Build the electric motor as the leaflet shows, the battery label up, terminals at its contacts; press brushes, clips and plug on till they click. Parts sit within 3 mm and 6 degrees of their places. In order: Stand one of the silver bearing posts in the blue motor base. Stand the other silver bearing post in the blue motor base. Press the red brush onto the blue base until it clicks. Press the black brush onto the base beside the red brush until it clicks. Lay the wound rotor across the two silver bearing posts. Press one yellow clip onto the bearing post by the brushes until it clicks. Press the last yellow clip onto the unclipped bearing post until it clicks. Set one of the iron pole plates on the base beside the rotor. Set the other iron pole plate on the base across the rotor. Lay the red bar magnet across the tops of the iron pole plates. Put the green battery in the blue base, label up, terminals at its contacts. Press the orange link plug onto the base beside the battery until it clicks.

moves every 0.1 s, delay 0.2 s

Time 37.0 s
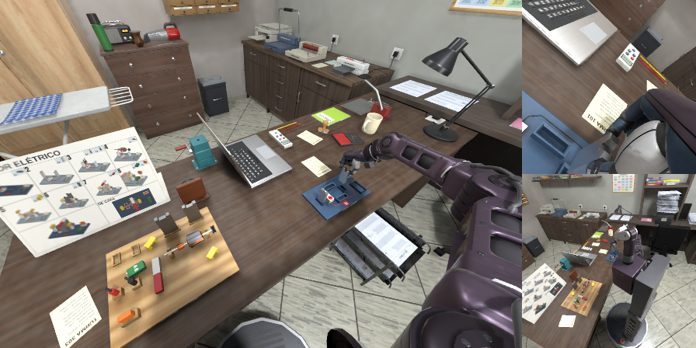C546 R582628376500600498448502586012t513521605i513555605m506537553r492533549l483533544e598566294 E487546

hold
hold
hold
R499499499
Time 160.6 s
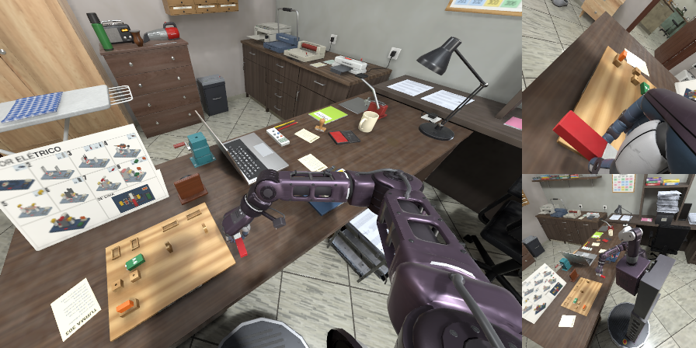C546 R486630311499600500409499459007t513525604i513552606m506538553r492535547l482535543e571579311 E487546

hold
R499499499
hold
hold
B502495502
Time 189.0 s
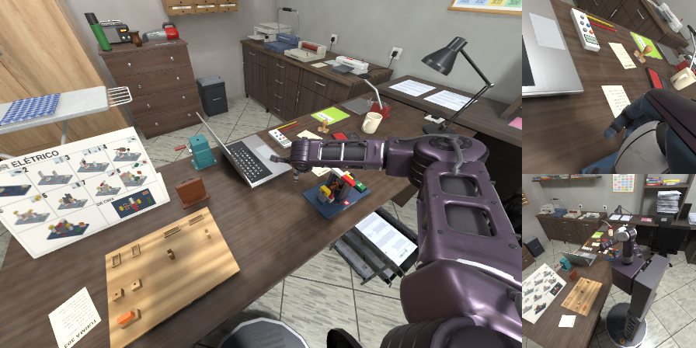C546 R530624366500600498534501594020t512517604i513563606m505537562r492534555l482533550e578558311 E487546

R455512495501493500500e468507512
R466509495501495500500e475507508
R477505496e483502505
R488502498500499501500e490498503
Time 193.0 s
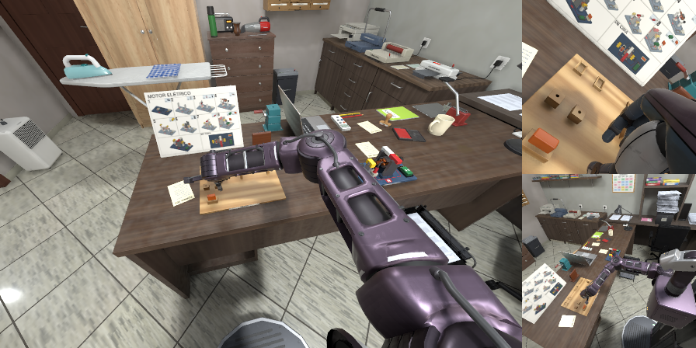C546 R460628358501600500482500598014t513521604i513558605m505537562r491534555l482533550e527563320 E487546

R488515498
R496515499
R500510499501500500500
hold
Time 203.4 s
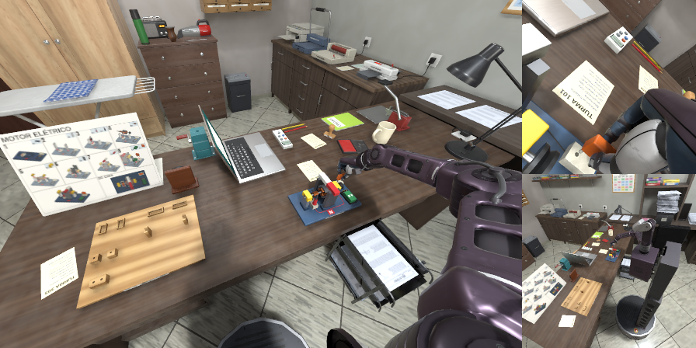C546 R581637378500600500462500592001t514530605i514549605m505538553r491536547l482535543e595565297 E487546

R499505500
R499505499
R499499499
hold
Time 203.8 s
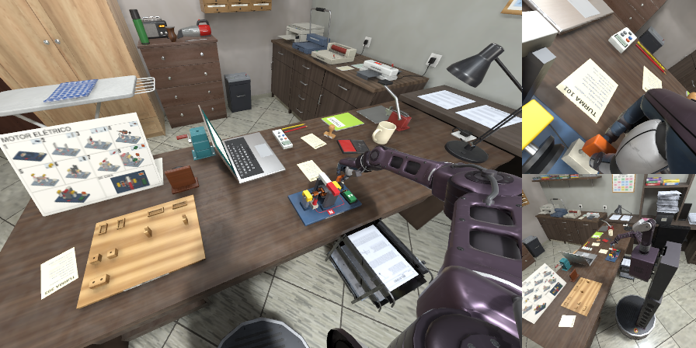C546 R581639379500600500461500592001t514530604i514549605m505538553r491536547l482535543e594567298 E487546

hold
hold
hold
hold
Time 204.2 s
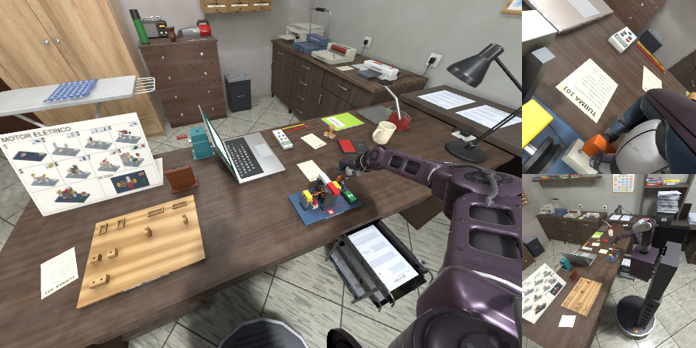C546 R581638379500600500461500592001t514530604i514549605m505538553r491536547l482535543e594566298 E487546

hold
Rt501521491i503480491m500500501r500500501
R499500499t504532483i506470483
R499502499t504535480i507467479
R499504499i506466478r500500499
R499505499
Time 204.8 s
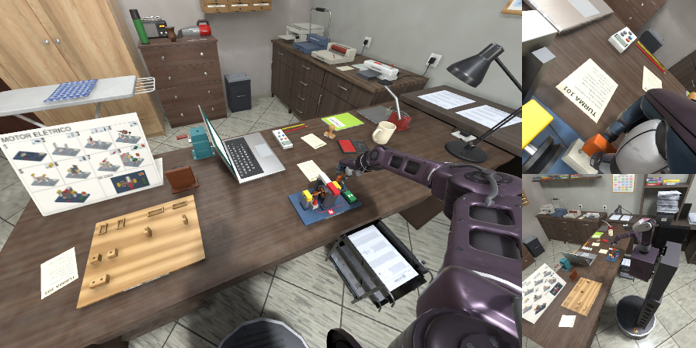C546 R581638379500600500461500592000t514531604i514549605m505538553r491536548l482535543e594567298 E487546

R499506499m500500499
R499507499
R500507499
R500508499
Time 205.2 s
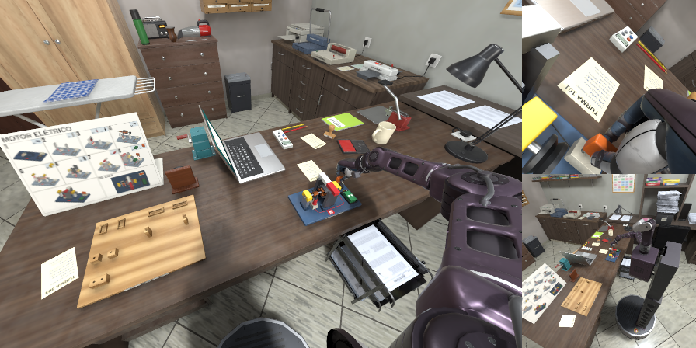C546 R581640379500600500461500592000t514531604i514549605m505538553r491536547l482535543e594568298 E487546

R499510499
R499511499
R499513499
R500514500
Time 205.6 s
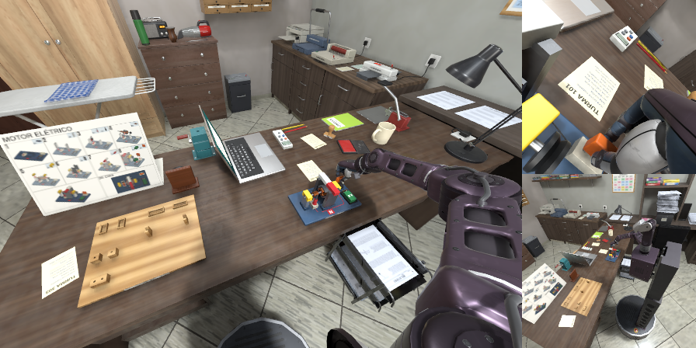C546 R581641379500600501461499592000t514531604i514549605m505538552r491536547l482535543e593569299 E487546

R499512500
hold
hold
R499508500
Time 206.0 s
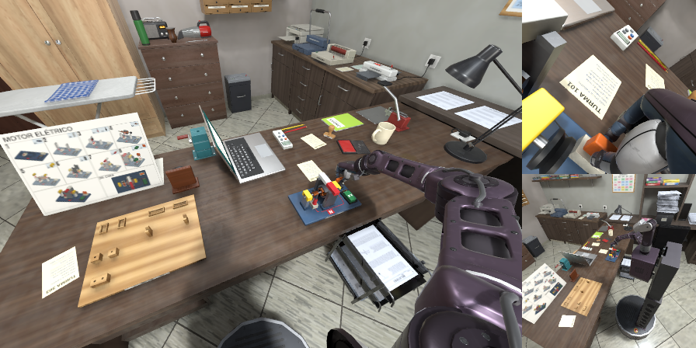C545 R581642380500600501461499592000t514531604i514549605m505538552r491536547l482535543e593570300 E487546

R499505500
R499501500
R499498500
hold
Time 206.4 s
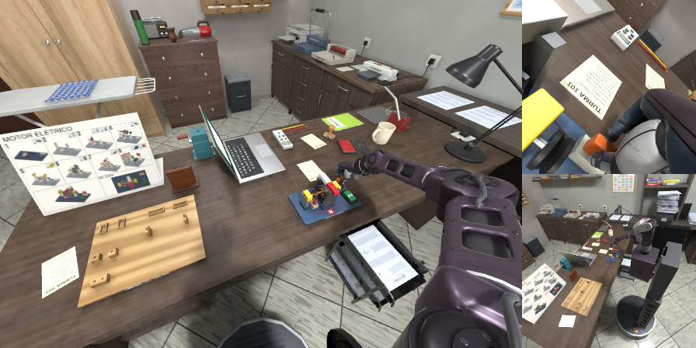C546 R581642379500600500461500592000t514531604i514549605m505538552r491536547l482535543e593569299 E487546

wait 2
R499498500t501519492i503481492
Rt500499500i500499500
R499497500t500498500i500502500
R499496499t500496500i499504500
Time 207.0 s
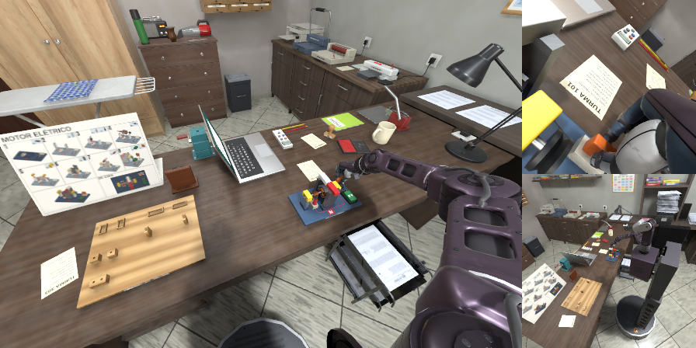C546 R581641378500600500461500592001t514530604i514549605m505538552r491536547l482535543e593568298 E487546

R499491499t499490500i499511500m500500502r500500501l500500501
R499484498t499477499i499522500m500497504r500497503l501498504
R500477493t499481500i499517500m500500505r500498505l500499503
R500472485t500488500m500500505r500499503l501498505
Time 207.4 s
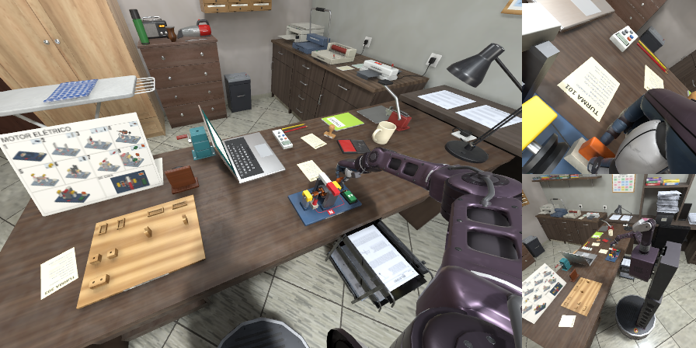C546 R581638378500600500461500592017t513519605i513560606m505537554r492535548l482535544e594567297 E487546

R501468474t500497500m500500505r500500502
R502466465m500500504r500500502
R502467458m500500503
R502468456m500500502r500500502l500500501
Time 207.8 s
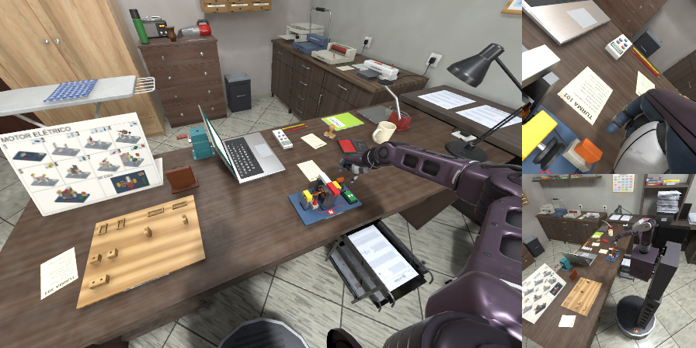C546 R581626370500600500461500592033t513507605i513570605m505536560r492534552l482533549e603559288 E487546

R502469456r500500502l500500501
R502470457
R502473460r500500502
R501477466r500500501
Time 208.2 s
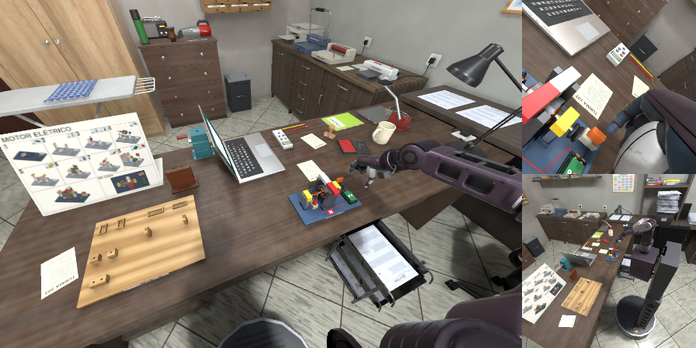C546 R583615355500600501461500592033t513507604i513570605m505537562r492534554l482533550e611557274 E487546

R501483476
R500489485e502504484
R499494493e500505493
hold
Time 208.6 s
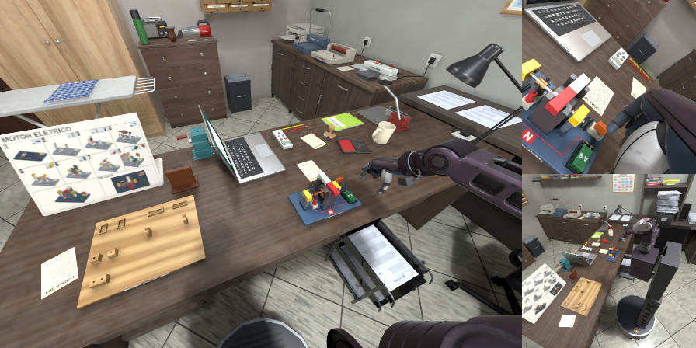C546 R584606343500600500461500592033t513507604i512570605m505536562r492534555l482533550e615558259 E487546

R499499499
hold
hold
R499500500
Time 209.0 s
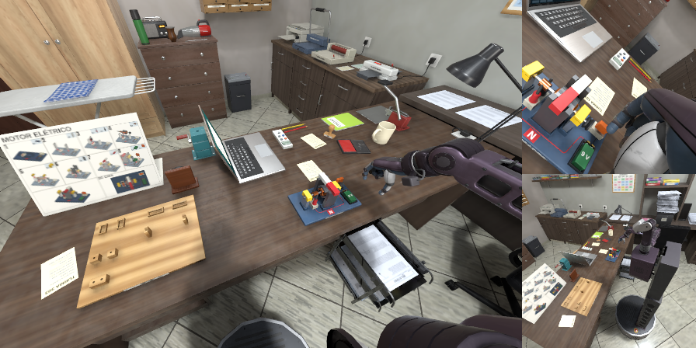C546 R584606342500600500461500592033t513507604i512570605m505536562r492534555l482533550e615559258 E487546

hold
hold
hold
hold
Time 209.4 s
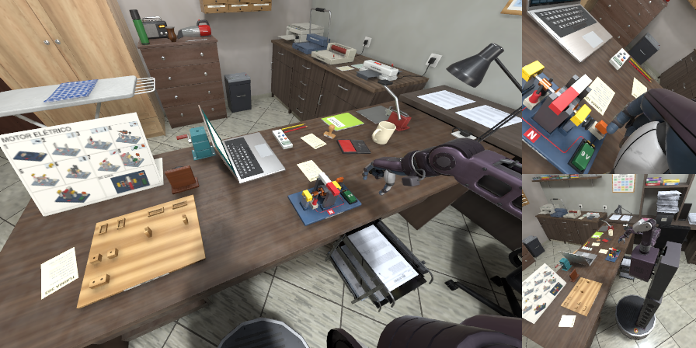C546 R584606342500600500461500592033t513507604i512570605m505536562r492534555l482533550e615559258 E487546

hold
